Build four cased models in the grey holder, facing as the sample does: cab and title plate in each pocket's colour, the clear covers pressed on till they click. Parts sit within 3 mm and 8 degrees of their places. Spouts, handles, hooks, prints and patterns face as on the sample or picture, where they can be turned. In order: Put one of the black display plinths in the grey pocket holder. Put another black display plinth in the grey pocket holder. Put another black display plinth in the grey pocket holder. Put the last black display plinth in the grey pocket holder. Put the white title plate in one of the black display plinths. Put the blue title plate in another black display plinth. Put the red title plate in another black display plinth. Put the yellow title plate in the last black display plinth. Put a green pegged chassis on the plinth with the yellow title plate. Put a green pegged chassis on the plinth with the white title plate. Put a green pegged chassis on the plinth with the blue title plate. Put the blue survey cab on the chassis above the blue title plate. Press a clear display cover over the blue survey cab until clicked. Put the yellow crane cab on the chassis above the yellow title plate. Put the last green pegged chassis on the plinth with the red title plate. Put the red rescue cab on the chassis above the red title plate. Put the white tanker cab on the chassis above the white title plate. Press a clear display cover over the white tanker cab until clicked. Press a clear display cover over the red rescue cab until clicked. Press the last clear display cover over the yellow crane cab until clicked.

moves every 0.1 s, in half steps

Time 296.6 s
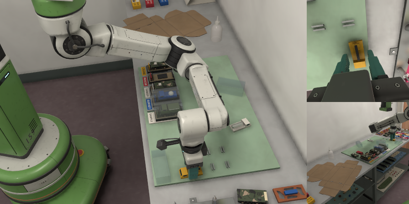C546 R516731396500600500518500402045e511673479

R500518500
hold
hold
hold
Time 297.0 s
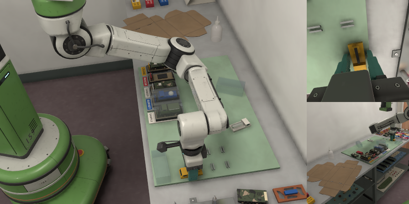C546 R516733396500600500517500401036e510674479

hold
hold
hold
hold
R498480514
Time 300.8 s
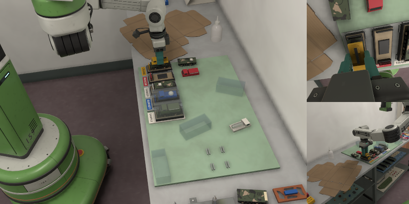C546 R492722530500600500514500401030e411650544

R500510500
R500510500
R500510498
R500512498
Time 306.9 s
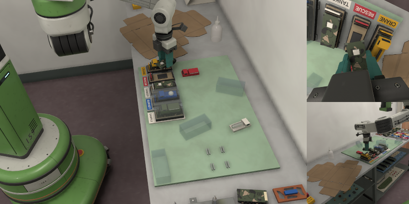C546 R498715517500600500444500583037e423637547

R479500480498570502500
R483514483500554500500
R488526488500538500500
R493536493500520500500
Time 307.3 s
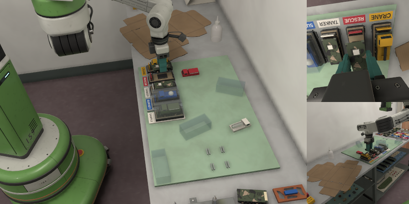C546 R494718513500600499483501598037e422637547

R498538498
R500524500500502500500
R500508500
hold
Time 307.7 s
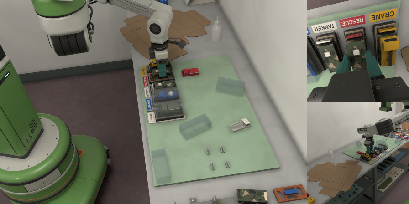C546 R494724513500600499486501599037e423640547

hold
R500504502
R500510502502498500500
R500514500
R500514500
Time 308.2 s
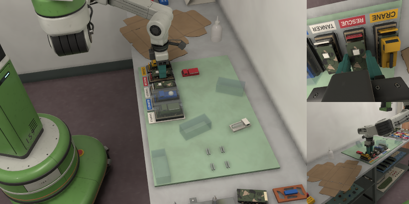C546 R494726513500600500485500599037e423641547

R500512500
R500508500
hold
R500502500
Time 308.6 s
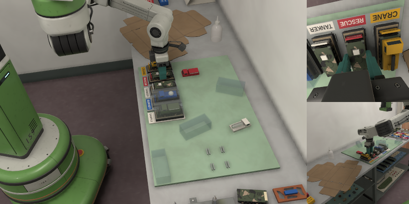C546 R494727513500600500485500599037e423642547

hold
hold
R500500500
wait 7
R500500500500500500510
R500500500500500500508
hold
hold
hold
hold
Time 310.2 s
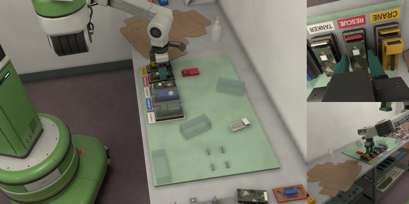C546 R494727513500600500485500599045e423642547

R500494500
R500480500
R500462500500498500500
R502446500500492500500
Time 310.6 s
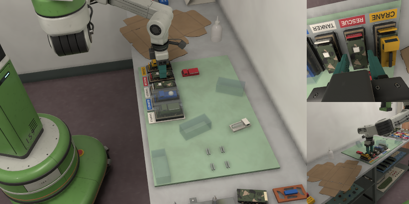C546 R494723513500600500485500599045e423640547

R506444503500480500500
R511464504500464500500
R517486505500448500500
R522496504500434500500
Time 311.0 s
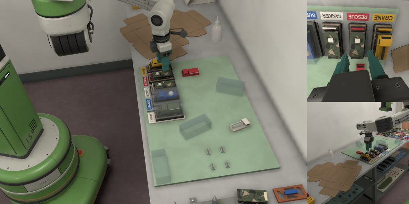C546 R496715514500600500460500592045e423637547

R523500506500428500500
R525500506500426500500e518510501
R525500506500424500500e522508500
R525500506502424500500
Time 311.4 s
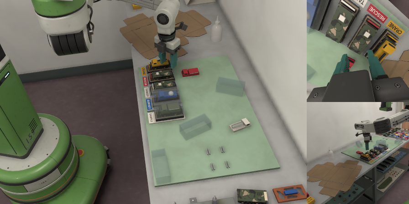C546 R502715515500600500418500557045e427640547

R525500506502424500500
R525500506500424498500
R525500506500424498500
R525500506500424500500e520508499
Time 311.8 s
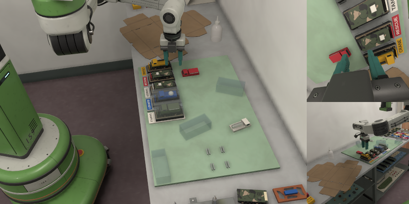C546 R507715517500600500400500504045e431644547

R525498506500424500500
R525498506500424500500
R525500506500424500500
R523500506500426500500
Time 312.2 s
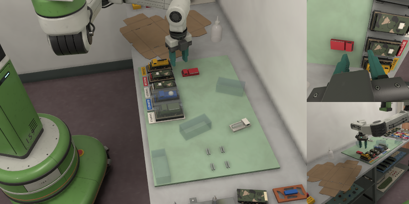C546 R513715518500600500414500449045e436646547

R523500506500426500500e519510497
R525500506500424500500e525506496
R525498506500424500500e523508496
R525500506500424500500e521512496
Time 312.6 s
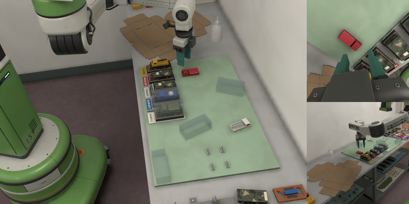C546 R518715520500600500454500411045e440648546

R523508506502426500500
R521532506502432500500
R519550505500442500500
R514552502500458500500
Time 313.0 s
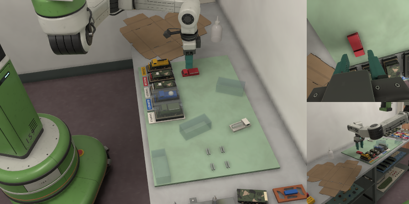C546 R523721521499600500503500400045e444654544

R508542501500476500500
R504522501500490498500
R500506500
R500498500500500500500
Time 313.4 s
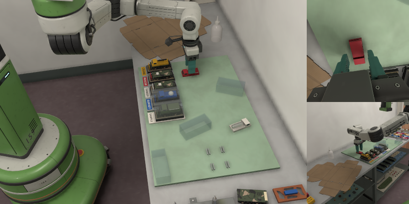C546 R524727521500600500515500401045e445658543

R500500500
hold
hold
R500500500
R500510500
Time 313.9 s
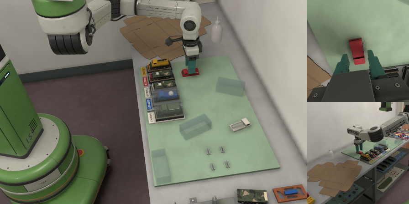C546 R524727521500600500515500401045e445659543

R500524500500500498500e500506498
R500528500
R500524502502500500477
R500516500
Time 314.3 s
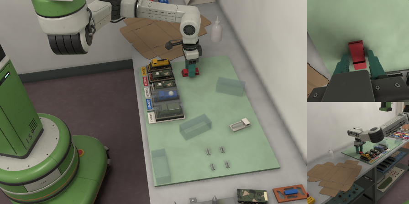C546 R524732521500600500515500401045e445660542

R500508498
hold
hold
hold
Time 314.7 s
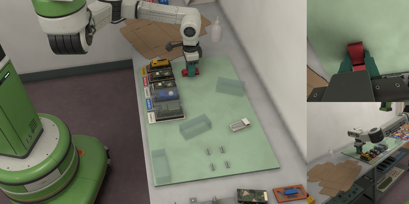C546 R524734521500600500515500401031e445661542

hold
R496480499
R489456496
R465430490
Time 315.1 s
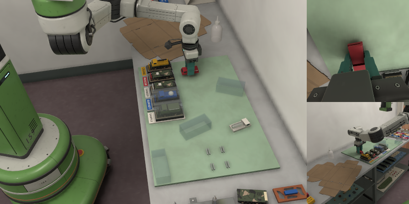C546 R523729521500600501515501401030e444659543

R438416483e442456518
R409426476498500500500e418462514
R391452471e403472508
R399488473e409496499
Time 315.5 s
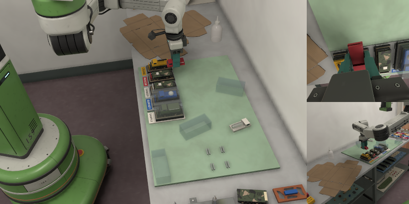C546 R505715516501600500515500401030e428651546

R421520478e428512492
R453538488
R479540494
R492526497
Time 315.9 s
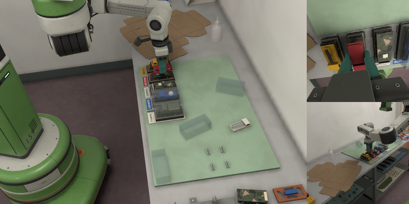C546 R494721513500600500514500401030e417655544

hold
hold
R500500500
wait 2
R500502500500502500500
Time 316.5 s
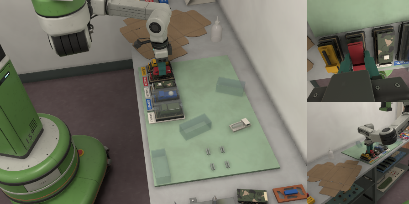C546 R494722513500600500514500401030e417656544

R502506502
R502508500
R500508500
R500510500
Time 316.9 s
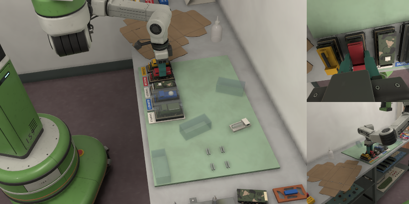C546 R494724513500600500514500401030e417656544

R500512500
R500510500
hold
R500508500500500500500
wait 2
R500504500
R500500500500500500510
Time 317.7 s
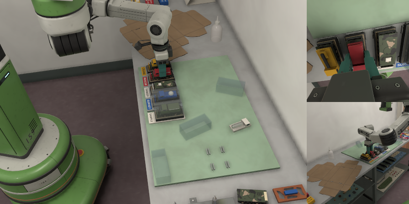C546 R494724513500600500514500401030e418657544

R500500500500500500509
hold
hold
R500496500
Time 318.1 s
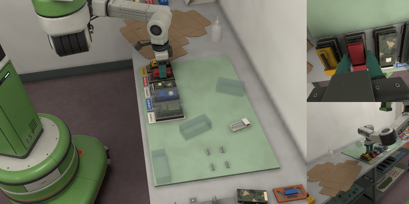C546 R494725513500600500514500401039e418657544

R500480500
R500460500
R503442494500504500500
R510436488500512500506
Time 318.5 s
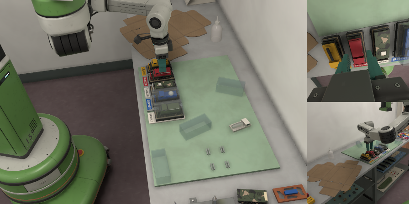C546 R494715512500600500511500401039e418653545

R524454476500530500500
R539480462500546500500e559478510
R554494448500562500500
R561498439500572502500
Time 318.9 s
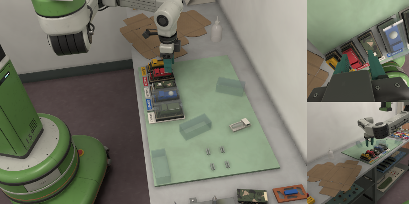C546 R504711503500600500473500404045e431648546

R566500436500576500500
R566500436498578500500
R566500434498578500500e600488483
R566500434500578500500
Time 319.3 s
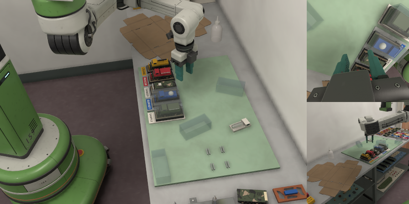C546 R518711489499600500425499434045e453647544

R564498436500576498500
R566498436500576498500e585516464
R566500436500578500500e582524459
R564502434500578500500
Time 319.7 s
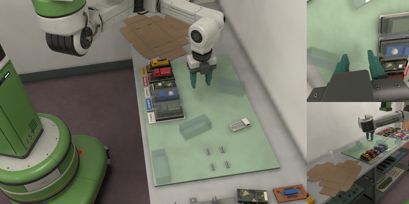C546 R532711475499600500401499487045e473648536

R564500436500578500500
R566498436498578498500
R566498436498578498500
R566500434500578498500e571488441
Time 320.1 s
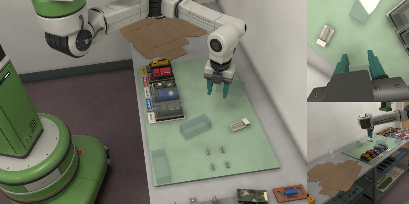C546 R546711461500600500410500544045e490648525

R566506434500578500500e570488435
R564516436500576500500e562498434
R559542441498570498500e552514436
R552566448498562498500
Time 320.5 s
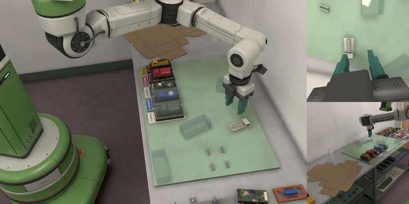C546 R560717448500600500446500584045e504647510

R536568466500546498500
R522552479500528498500
R510528492500512500500
R503508496
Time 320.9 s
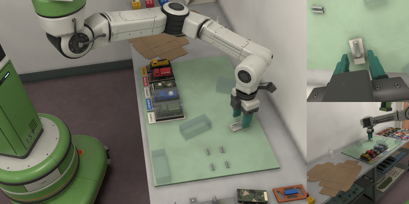C546 R564727443499600500462499593045e508653502

hold
hold
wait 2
R500500502
hold
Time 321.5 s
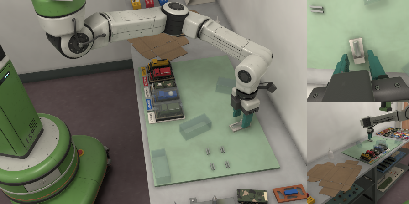C546 R564726444500600500462500592045e508653502

hold
hold
R500512500
R500526500500502498500
R498532500
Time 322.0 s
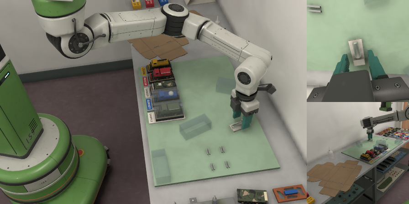C546 R564729444500600500462500593045e508655502

R498528500500500500476
R500518500
R500508500
R500502500
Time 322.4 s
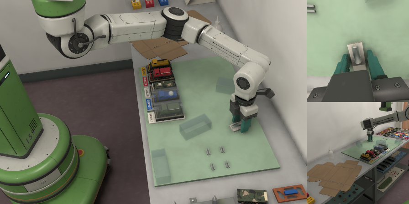C546 R564733444500600500462500593039e507657501

hold
hold
R493482505500492498500
R484462511500482498500
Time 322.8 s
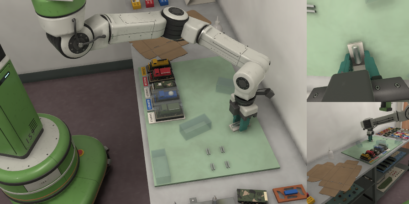C546 R563732444500600500460500592030e507657502

R472436524498466500500e483464542
R460420532500452502500
R448424540500438502500
R442444543500430502500
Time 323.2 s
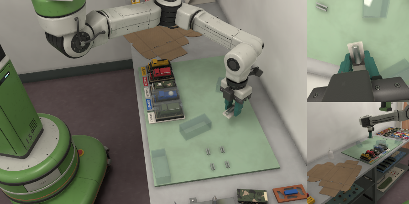C546 R555718451501600500432501573030e501650513

R439468546500428500500
R439488546500428502500e449502550
R440498544500426502500e447508546
R440500544500426502500e444510545
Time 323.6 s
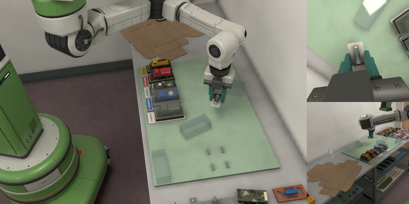C546 R543713460501600500404501527030e490650524

R439500546500426500500e440512542
R439500546502426500500e436512542
R440500544500426502500e435514537
R440500544500426502500e433514533
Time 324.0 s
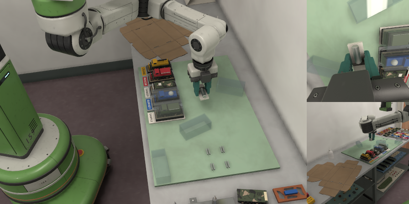C546 R529714470501600500404501472030e476653533

R440500544500426500500e427516532
R440500544500428500500e424516530
R439500546500428502500e423516525
R441498547500426502500
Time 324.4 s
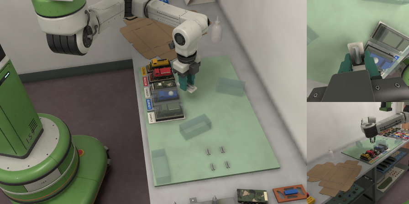C546 R516714480500600500433500426030e459656540

R440500544502426502500
R440500544502426500500
R442500545500428500500
R446502541500434500500
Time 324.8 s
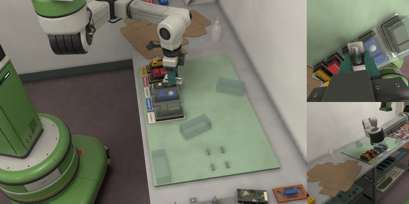C546 R504714490500600500482501402030e440661543

R456514533500446502500e433514501
R467528525500460502500
R482536513500476500500
R491536505
